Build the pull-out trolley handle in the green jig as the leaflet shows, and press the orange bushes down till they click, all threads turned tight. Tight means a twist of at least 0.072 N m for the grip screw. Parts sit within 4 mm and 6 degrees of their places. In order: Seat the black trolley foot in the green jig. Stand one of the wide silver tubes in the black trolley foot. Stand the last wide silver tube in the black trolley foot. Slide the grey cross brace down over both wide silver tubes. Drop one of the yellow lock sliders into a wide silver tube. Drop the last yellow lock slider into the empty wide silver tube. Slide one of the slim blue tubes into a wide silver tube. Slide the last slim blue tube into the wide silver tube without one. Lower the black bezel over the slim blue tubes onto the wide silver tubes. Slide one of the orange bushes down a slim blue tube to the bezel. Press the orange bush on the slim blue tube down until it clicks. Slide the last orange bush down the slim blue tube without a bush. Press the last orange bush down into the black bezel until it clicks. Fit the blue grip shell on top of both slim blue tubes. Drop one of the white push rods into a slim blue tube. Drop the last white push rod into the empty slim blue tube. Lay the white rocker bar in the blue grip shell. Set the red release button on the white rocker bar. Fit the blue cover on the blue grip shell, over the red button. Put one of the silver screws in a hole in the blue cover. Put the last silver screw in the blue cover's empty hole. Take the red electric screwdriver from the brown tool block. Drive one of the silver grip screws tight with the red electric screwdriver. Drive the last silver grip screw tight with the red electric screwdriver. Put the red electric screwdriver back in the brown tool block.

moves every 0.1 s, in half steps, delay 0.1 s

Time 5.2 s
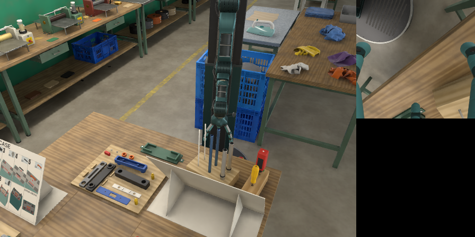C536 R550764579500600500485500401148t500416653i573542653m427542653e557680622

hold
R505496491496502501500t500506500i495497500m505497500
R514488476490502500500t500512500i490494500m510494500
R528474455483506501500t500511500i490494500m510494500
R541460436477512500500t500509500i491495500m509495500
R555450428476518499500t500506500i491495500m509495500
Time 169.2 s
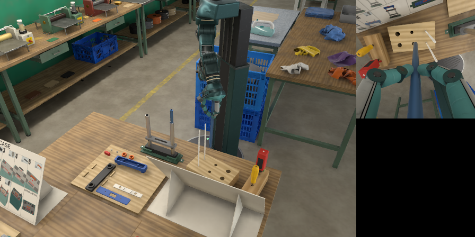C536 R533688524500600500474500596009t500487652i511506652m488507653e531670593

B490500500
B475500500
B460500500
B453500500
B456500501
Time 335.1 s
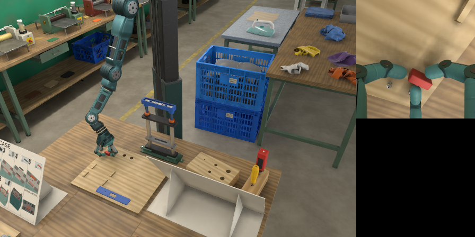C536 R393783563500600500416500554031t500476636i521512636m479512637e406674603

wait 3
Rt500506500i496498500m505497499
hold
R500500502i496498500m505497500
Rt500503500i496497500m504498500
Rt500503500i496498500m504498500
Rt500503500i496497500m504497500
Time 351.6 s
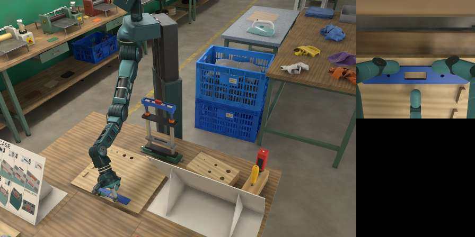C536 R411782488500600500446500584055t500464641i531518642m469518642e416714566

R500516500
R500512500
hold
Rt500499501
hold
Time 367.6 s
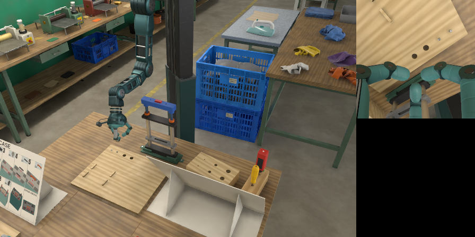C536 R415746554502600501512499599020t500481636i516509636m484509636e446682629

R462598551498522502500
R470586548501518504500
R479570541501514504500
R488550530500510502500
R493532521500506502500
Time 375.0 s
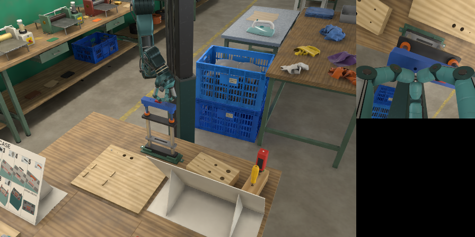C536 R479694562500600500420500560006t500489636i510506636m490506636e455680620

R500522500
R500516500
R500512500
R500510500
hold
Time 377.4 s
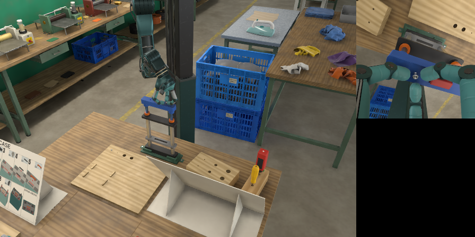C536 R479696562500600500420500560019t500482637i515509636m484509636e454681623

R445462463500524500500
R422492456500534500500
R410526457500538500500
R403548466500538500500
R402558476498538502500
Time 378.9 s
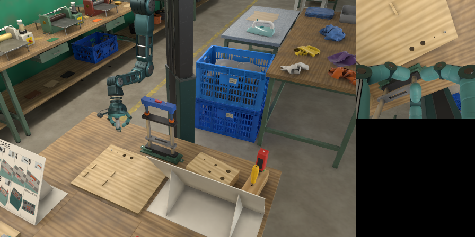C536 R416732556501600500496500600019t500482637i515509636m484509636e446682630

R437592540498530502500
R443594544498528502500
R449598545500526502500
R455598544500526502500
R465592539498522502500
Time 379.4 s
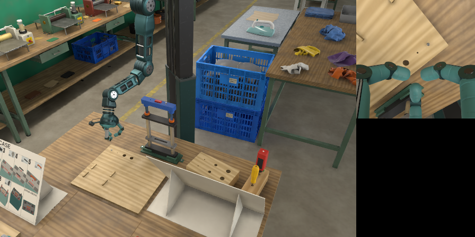C536 R401756566501600501521499598019t500482637i515509636m484509636e445682633

R474582532498518502500
R483560522500512502500
R492540513
R497526504500502502500
R498518502
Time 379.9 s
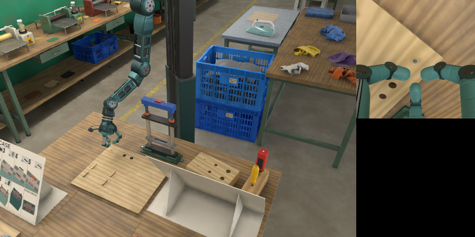C536 R396773573500600500532500595019t500482637i515509636m484509636e442682630

hold
R500502500
hold
hold
R500516498
R499532496
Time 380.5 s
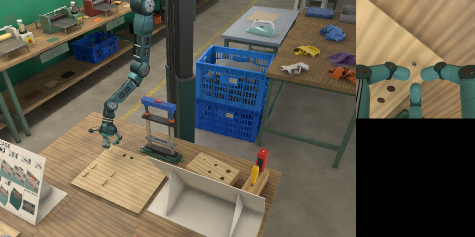C536 R396775573500600500533500595019t500482637i515509636m484509636e441681629

R499540494
R500538498
R500532500
R500522500
R500514500
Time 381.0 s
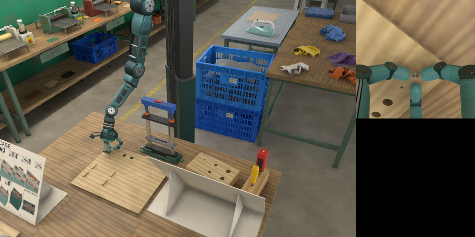C536 R396784572500600500533500595019t500482637i515509636m484509636e434679622

R500510500
R500506500
hold
Ri501501501
R500502502500502498500m500500501
hold
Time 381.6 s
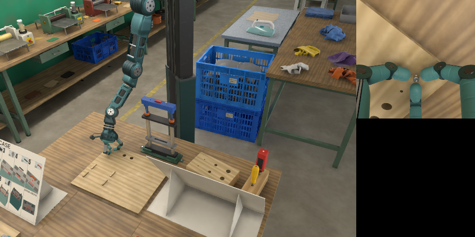C536 R396786572500600500533500595018t500482636i515509636m484509636e431678619

R500502502500500500500
Rt500499501
hold
Rt500502501i499499501m502499501
Rt500504501i496498501m504498501
Rt500504500
Rt500504500i496498500m504498500
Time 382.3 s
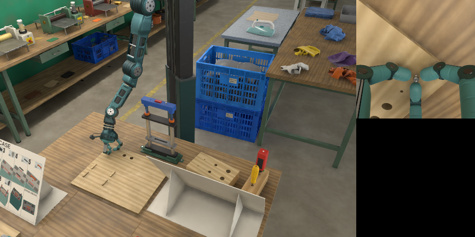C536 R395785572500600500533500594015t500484636i514508636m486508636e431678619

Rt500504500i496498500m504498500
Rt500504500i496498500m504498500
Rt500499500i500500501m500500501
Rt500500499i499499499m501499499
hold
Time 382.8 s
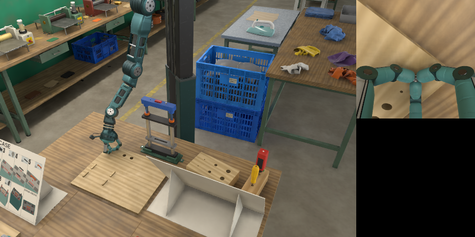C536 R395785572500600500533500594006t500489636i510506636m490506636e431678620

hold
hold
R504496499
R504486499
R502468500
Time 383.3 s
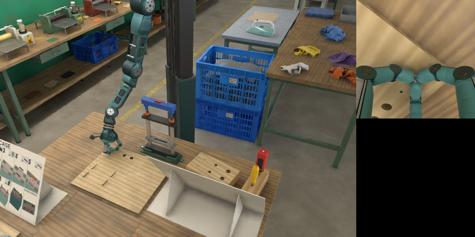C536 R396785572500600500533500594006t500488636i510506636m490506636e432678620

R500448502
R502424504
R505406507
R507396511
R510392515
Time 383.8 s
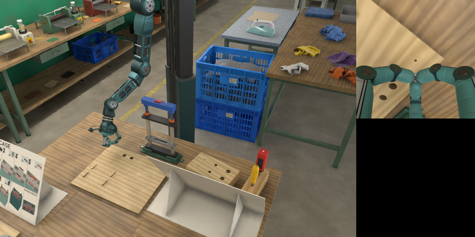C536 R396770573500600500533500594006t500488636i510506636m490506636e443682631

R512392517
R514396516
R512412515
R509432511m501499499
R505454507m501499499
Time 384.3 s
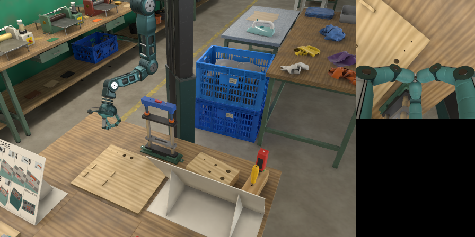C536 R399744577499600499533501594006t500488636i510506636m490506636e452683640

R505470505m501499499
R502482504m501499499
R502490502m501499499
R500494500i499499499m501499499
Rm501499499
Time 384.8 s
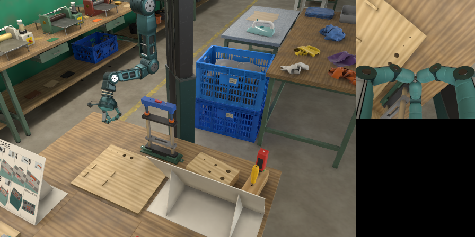C536 R400736578500600500533500594006t500488636i510506636m490506636e453683642

Ri499499499m501499499
Ri499499499m501499499
Ri499499499m501499499
Ri499499499m501499499 B492500500
Rm501499499 B479500500
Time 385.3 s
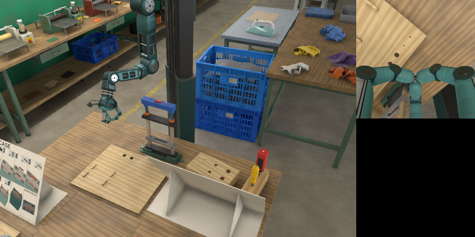C536 R400735578500600500533500594006t500488636i510506636m490506636e453683641

B463500500
B450500499
B443500499
B442500499
B446500500
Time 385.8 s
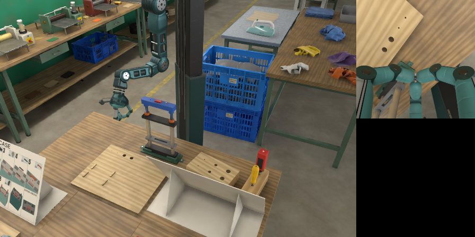C536 R418735586500600500533500594006t500488636i510506636m490506636e470683649

B456500500
B471500500
hold
hold
hold
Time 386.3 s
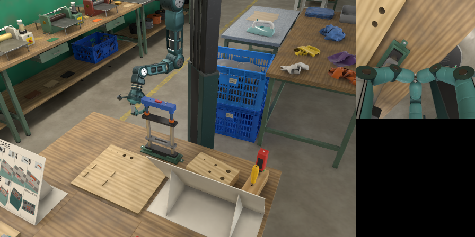C536 R437735594499600500533500594006t500488636i510506636m490506636e488683656

hold
hold
hold
R504478501
R500454498500498500500
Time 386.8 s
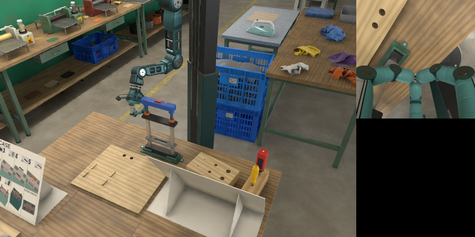C536 R436735593500600500533500594006t500488636i510506636m490506636e488683656

R499424492500496500500
R505404489500494500500
R512390484500492500500
R519388479502488500500
R528392470502484498500
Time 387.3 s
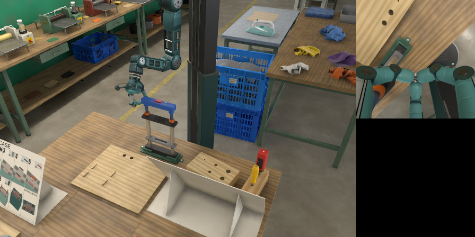C536 R437716591499600499529501596006t500488636i510506636m490506636e485683653

R535398461502480498500
R548416449500474498500
R561434442500470500500
R565468445502472500500
R559496456502476498500
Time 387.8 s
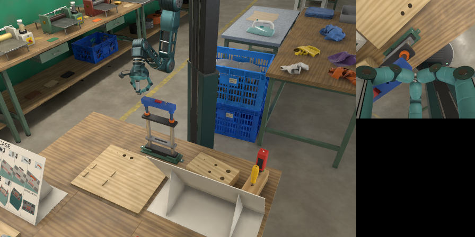C536 R447692580499600500510501599006t500488636i510506636m490506636e476680638

R541512470500482498500
R524514483498488498500
R513512492
R507508495
R504504497500498500500
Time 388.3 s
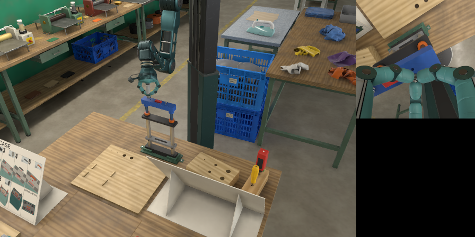C536 R457693573500600500496500600006t500488636i510506636m490506636e477680635

hold
hold
hold
R500510500
R502518498
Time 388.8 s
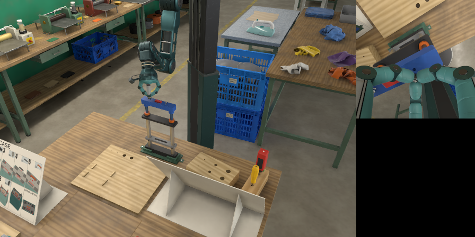C536 R458694573500600500495500600006t500488636i510506636m490506636e477680635

R504520497
R502516498
R500512500
R500510502
R500506502
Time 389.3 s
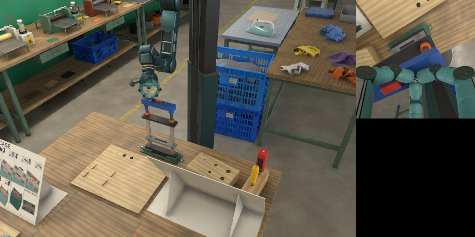C536 R458698572500600500495500600006t500488636i510506636m490506636e479681638

hold
hold
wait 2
R498500498
hold
hold
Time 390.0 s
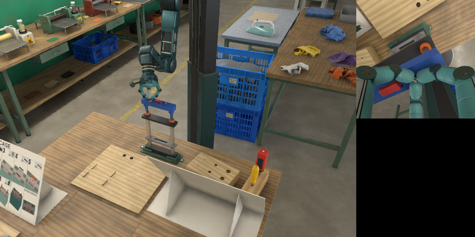C536 R458699573500600500495500600006t500488636i510506636m490506636e479681638

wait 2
Ri500499500m500499500
hold
Rt500499500i501500500m499500500
Rt500498500i502501500m498501500
Rt500497500i502501500m498501500
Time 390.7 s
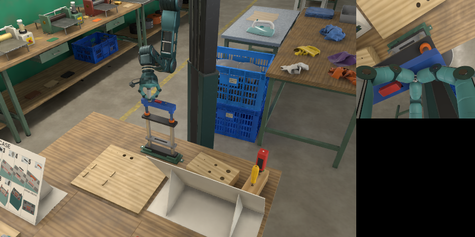C536 R458699572500600500495500600007t500488636i510506636m490506636e479681638

Rt500497500i503502500m497502500
Rt500496500i504502500m496502500
hold
Rt500498501
hold
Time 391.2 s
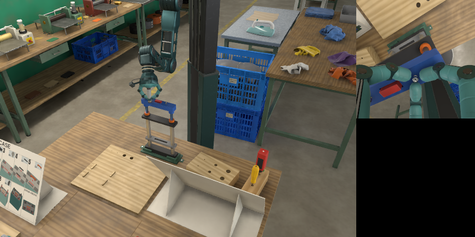C536 R458699572500600500495500600017t500483636i514508636m485508636e479681638

hold
hold
R500484500i501500500
R500470500
R500466500
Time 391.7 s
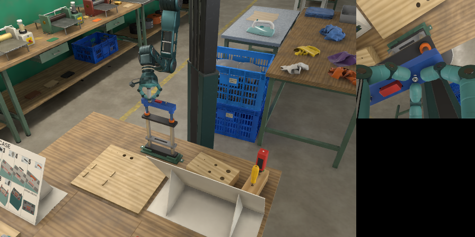C536 R458698573500600500495500600019t500482637i515509636m485509636e479681638

R500472500
R500478500
R500484500
R500490500
hold
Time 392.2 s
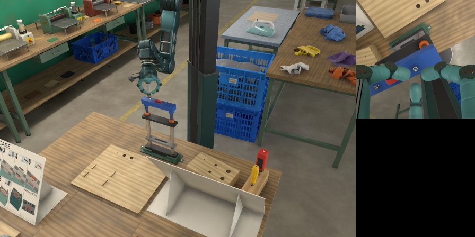C536 R458691573500600500495500600019t500482637i516509636m485509636e477679633

hold
hold
Rt500497502i502501503m497501503
Rt500483511i514508512m486508512
Rt500460518i535520519m465520519
Rt500448513i549528513m451528513
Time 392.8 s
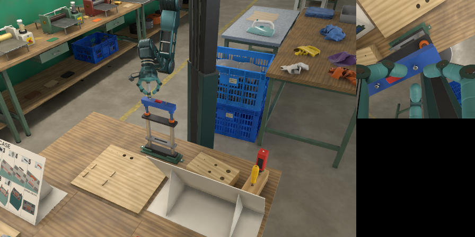C536 R458690572500600500495500600039t500471645i524514645m476514645e476679633

Rt500457504i543525503m457525503
Rt500472498
hold
hold
hold
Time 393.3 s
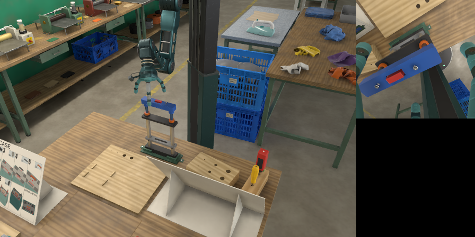C536 R458690572500600500495500600148t500416653i573542653m427542653e476679633

R500484500t500511500i495497500m505497500
R500468500t500513500i490494500m510494500
R500464500t500511499i490494500m510494500
R500470500t500507499i491495499m510494499
R500476500t500505500i491495500m510494500
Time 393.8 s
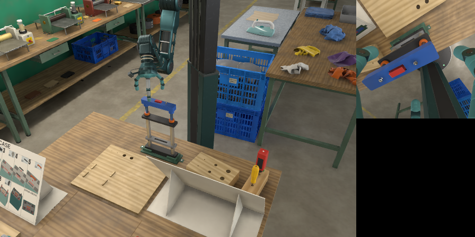C536 R458685572500600500495500600127t500429653i562536653m438536653e475678629

R500482500t500504500i490494500m510494500
Rt500505500i489494500m511494500
R500496500t500507500i490494500m510494500
Rt500508500i490494500m510494500
Rt500508500i490494500m511494500
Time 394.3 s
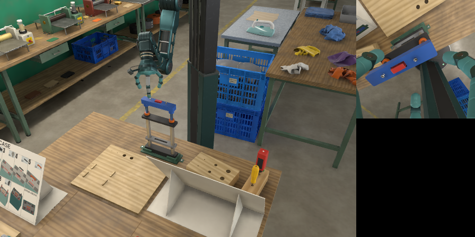C536 R458682572500600500495500600097t500438653i547527653m453527652e474677626

Rt500508500i490494500m510494500
Rt500509500i490494500m509495500 B499500502
Rt500509500i496497500m504498500 B497500507
Rt500511500i496498500m503498500 B494500516
R502500502t500504500i499499500m501499500 B491500525
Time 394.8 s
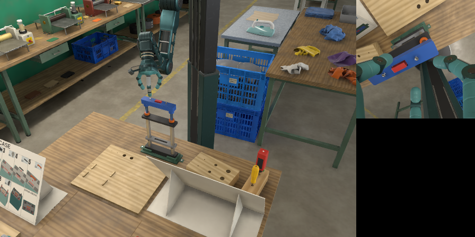C536 R459682572500600500494500600069t500452653i535520653m465520653e474677626

R504500502t500502499i494497499m505497499 B488500533
Rt500502500i499500500m501500500 B484499541
Rt500505500 B481499549
B478499555
R504498500t500501500i498499500m502499500 B476499561
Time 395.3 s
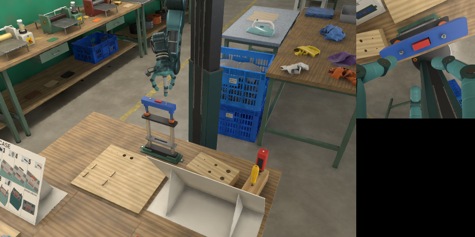C536 R480682570500600500480500598061t500459652i533519653m467519652e485677626

Rt500502500i501500500m499500500 B474498567
B472498573
B470498577
B469498580
B468497583
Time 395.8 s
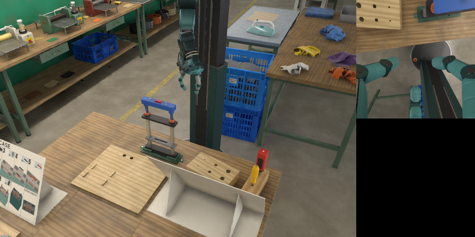C536 R517682574500600500456500590060t500462652i533519653m467519652e507677629

R499500502 B467497586
B466497586
B466497586
B466497586
B467497584
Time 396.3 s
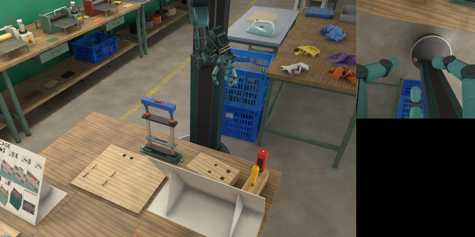C536 R558682591500600500430500572060t500462652i533519653m467519652e532677640

B468497582
B469497579
B470497576
B472498570
B474498565
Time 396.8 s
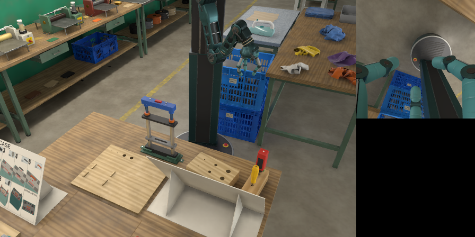C536 R590682618500600500412500548060t500462652i533519653m467519652e551677657

B477498560
B479498554
R498500497 B482498546
B485499539
B488499532
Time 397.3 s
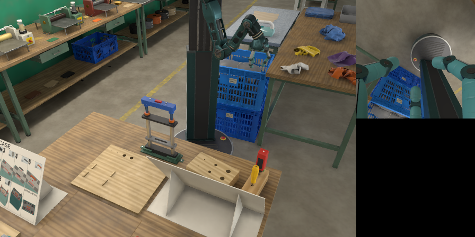C536 R607682641500600500405500530060t500462652i533519653m467519652e561677673

B491499524
B494499516
R498500496 B498499508
B504499508
B512499516
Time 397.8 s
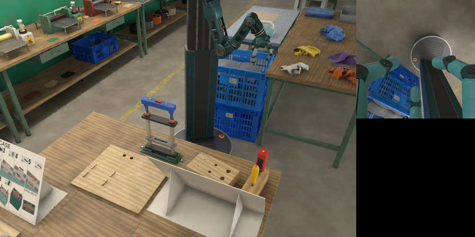C536 R611682649500600500403500524060t500462652i533519653m467519652e564677679

B521500530
R502502495 B531500544
R503502497 B539501556
B547502565
B553504575
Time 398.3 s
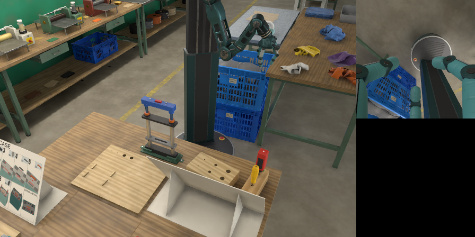C536 R620682643500600500401500513060t500462652i533519653m467519652e569677670

B559505581
R504502499 B563505584
B565506585
B567507588
B568507588
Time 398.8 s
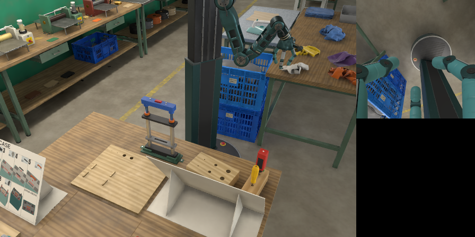C536 R645682638500600500401500485060t500462652i533519653m467519652e588677650

B566506582
B563506578
B559506573
B554505565
B546504554
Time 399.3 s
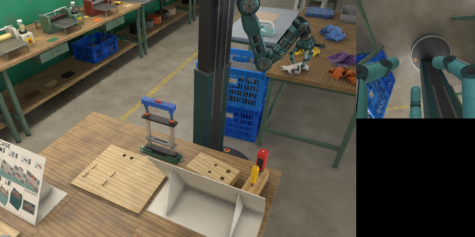C536 R672682640500600500410500457060t500462652i533519653m467519652e614677635

B539503545
B531503535
R496498500 B522502524
B512502512
R496498500
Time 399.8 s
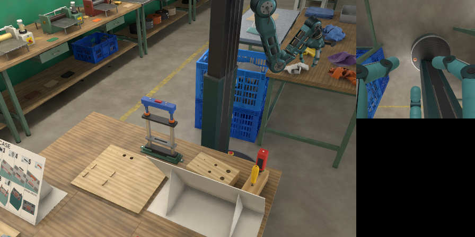C536 R685682643500600500416500445060t500462652i533519653m467519652e630677630

hold
hold
hold
hold
hold
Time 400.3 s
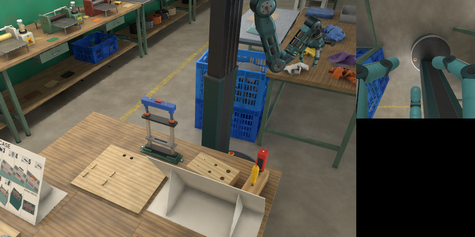C536 R685682643500600500416500445060t500462652i533519653m467519652e631677629

hold
hold
hold
R493504482500506500500 B500500500
R488510458500512500500
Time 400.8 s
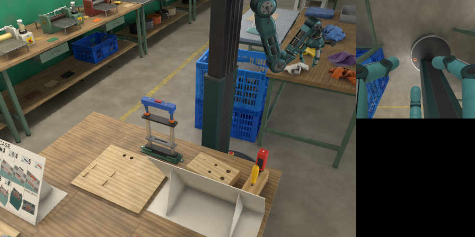C536 R685682643500600500416500445060t500462652i533519653m467519652e631677630

R480520429500522500500
R472526408500528500500
R466530396500534500500
R463530397500536500500
R463532397498538499500
